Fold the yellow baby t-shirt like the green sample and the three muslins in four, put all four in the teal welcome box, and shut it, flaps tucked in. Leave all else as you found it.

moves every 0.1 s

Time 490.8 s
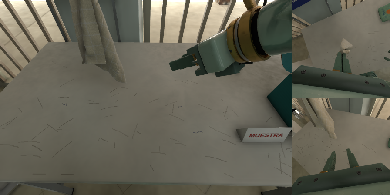C550 R518547317452567556577501564034e615513274 L461504343501594534584518449002e414489283 E500550

R487496502504497504500 L517490488500485494500e511489496
R486496502505496504500 L518491489500485494500e511491497
R486496502505496504500 L518493489500485494500e511490495
R487496502505496504500 L518495489500485494500e511489494
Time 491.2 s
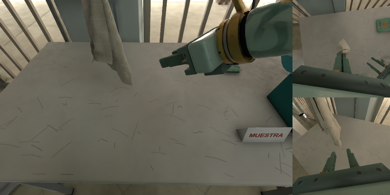C550 R512546318446561558573501568034e613515277 L469500339501594534595510470002e418484281 E500550

R487497501504496503500 L518496490500485495500e512490494
R489497501503497503500 L514497492500488496500
R492498501502498502500 L510498494500492497500
R496499500501499501500
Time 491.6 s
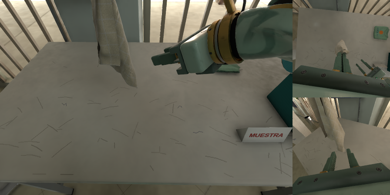C550 R507545319441557558570500571034e611516279 L475499336501594534599505485002e422481279 E500550

L501499498500499499500
hold
hold
hold
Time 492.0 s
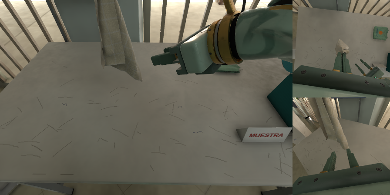C550 R507545319441556558570500571034e611516279 L475499336501594534599504486002e422481279 E500550

L500500500
hold
hold
hold
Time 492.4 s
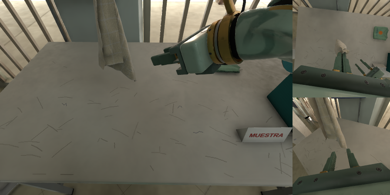C550 R507545319441556558570500571034e611516279 L475499336501594534599504486002e422481279 E500550

hold
hold
hold
hold
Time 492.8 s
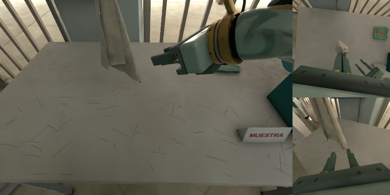C550 R507545319441556558570500571034e611516279 L475499336501594534599504486002e422481279 E500550

hold
hold
hold
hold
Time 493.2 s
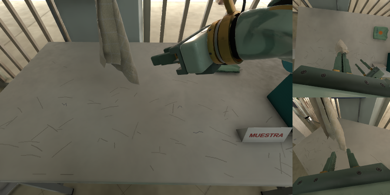C550 R507545319441556558570500571034e611516279 L475499336501594534599504486002e422481279 E500550

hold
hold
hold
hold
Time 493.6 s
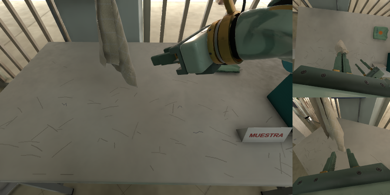C550 R507545319441556558570500571034e611516279 L475499336501594534599504486002e422481279 E500550

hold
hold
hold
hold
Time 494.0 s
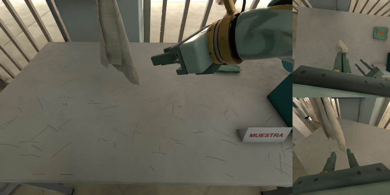C550 R507545319441556558570500571034e611516279 L475499336501594534599504486002e422481279 E500550

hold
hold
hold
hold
